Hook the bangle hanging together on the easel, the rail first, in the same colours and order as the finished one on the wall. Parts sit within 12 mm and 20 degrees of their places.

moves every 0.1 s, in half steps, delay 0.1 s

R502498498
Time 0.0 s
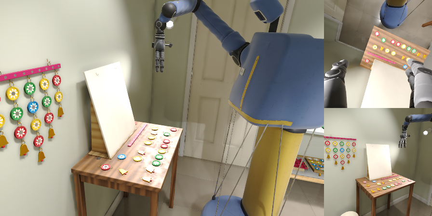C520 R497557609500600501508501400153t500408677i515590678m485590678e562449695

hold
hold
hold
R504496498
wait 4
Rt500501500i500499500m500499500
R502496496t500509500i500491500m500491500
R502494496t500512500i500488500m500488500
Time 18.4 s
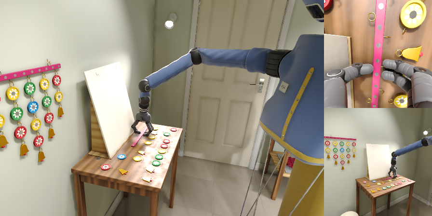C520 R474677594497600501597503475020t500478659i515520660m485520660e564537630

Rt500499500i500495500m500495500
Rt500500499i500499499m500499499
Rt500502498i500499498m500499498
hold
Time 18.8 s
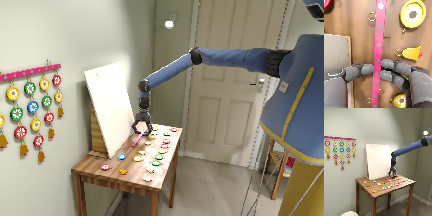C520 R475676594497600501597503474016t500478659i515516661m485516661e564537630

Rt500504499i500498500m500498500
Ri500498500m500498500
hold
hold
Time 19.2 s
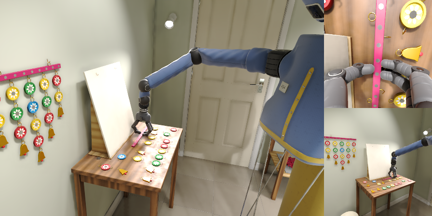C520 R474676594497600501597503474014t500480658i515516660m485516660e564537630

hold
hold
R502496498
R502494498
R502494498
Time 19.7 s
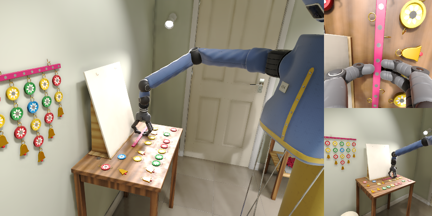C520 R474676594497600501597503474014t500480658i515516660m485516660e564537630

R504492498
R502492498
R502490498
R502488498
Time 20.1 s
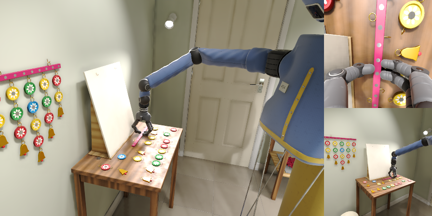C520 R475675594497600501597503474013t500481658i515516660m485516660e564536630

R502478498
R502466498e500484500
R502440494500500502500
R500414490502500504500
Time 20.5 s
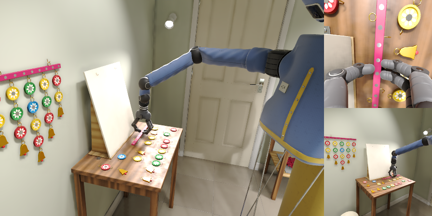C520 R474672594497600501597503474013t500481658i515516660m485516660e565534631

R498390484504500512500
R498376476504500518500
R493368470506500524500e536456525
R491368468506500526500e536456523
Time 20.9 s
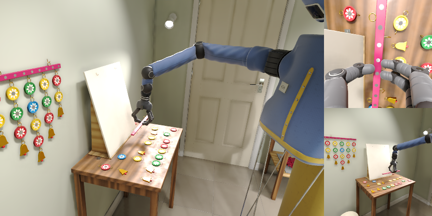C520 R473650591488599503596512475013t500481658i515516660m485516660e572526637

R487370464507500528500e534466521
R487372462509500530500e530470517
R483372460509500532500e526470514
R479372458509500534500e518472508
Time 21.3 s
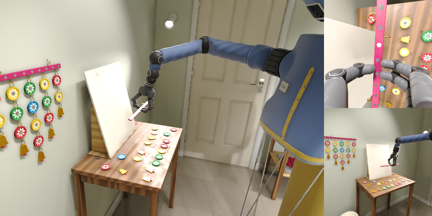C520 R470623584467594508591534476013t500481658i515516660m485516660e580517641

R475374458509500534500e514474506
R471376459509500536500e508476502
R463380459511500538500e498480496
R455382459511500540500e492482492
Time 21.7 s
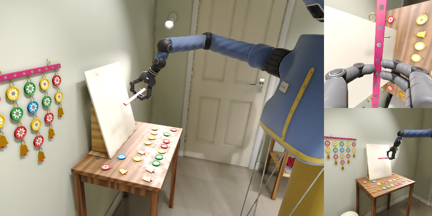C520 R464596576445582514579557479013t500481658i515516660m485516660e583510642

R443392463511500540500e486484488
R433400467511500542500e486488488
R426426477509500536500e486500490
R426452487507500530500e486510492
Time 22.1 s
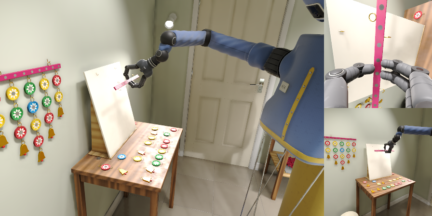C520 R451572569424562520560579484013t500481658i515516660m485516660e579506639

R436476497504500520500
R454492503502498510500
R472498503
R486502500
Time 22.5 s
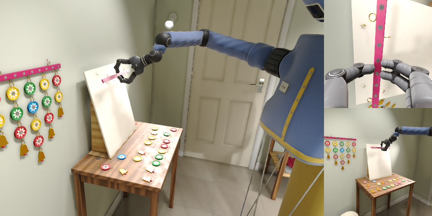C520 R437565568416550522548587487013t500481658i515516660m485516660e575506637

R494500498500500502500
R498498498
hold
R502498498
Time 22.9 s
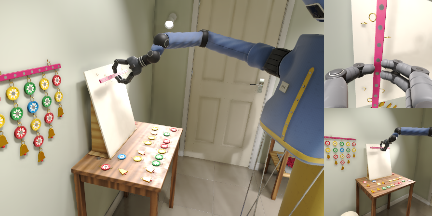C520 R434566569415549521547587487013t500481658i515516660m485516660e574507636

hold
hold
R496488498
R488482500500500498500
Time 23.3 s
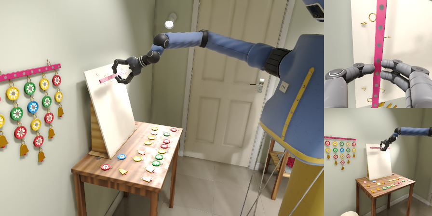C520 R434566569415549521547587488013t500481658i515516660m485516660e574507636

R480484502498498496500
R474488504498498494500
R474494506
R476498504
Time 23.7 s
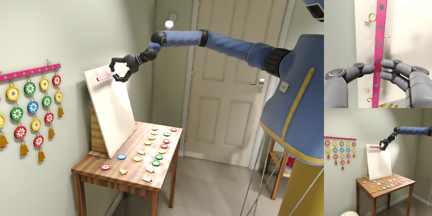C520 R429564570417551520550586487013t500481658i515516660m485516660e573506635

R484502502e496498496
R490498500e498500498
R494496500500500500500
R494500500
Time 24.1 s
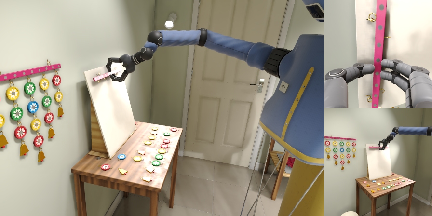C520 R425565571417552520550585487013t500481658i515516660m485516660e571506633

R494500500500500502500
R496502498500500504500
R498502498502500510500
R498504498502500514500
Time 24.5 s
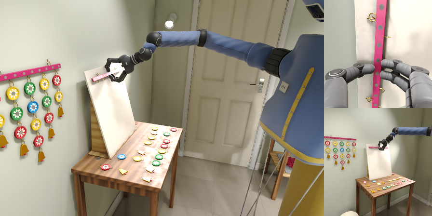C520 R423566571416551520549586487013t500481658i515516660m485516660e571506633

R500506498502500514500
R502506498504500514500
R504506498504500512500
R504506498
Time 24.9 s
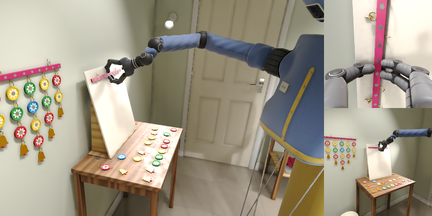C520 R422567571412542522541591489013t500481658i515516660m485516660e572510635

hold
hold
R502498496i500498499m500498499
R504500496t500501500i500499500m500499500
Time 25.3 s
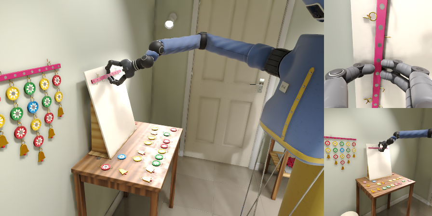C520 R423568571411540522538592490013t500481658i515516660m485516660e573511636

Rt500499500i500501500m500501500
R506498498t500498500i500503500m500503500
R516494496t500497500i500505500m500505500
R526490492t500501500i500501500m500501500
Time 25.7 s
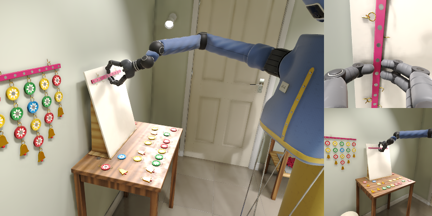C520 R423568571411540522539592490017t500479658i515518660m485518660e573511636

R538488483498500500500t500496500i500505500m500505500
R546494477492502498500t500488501i500512500m500512500e508496506
R545508465482508490500t500486502i500514500m500514500
R541522453470514485500
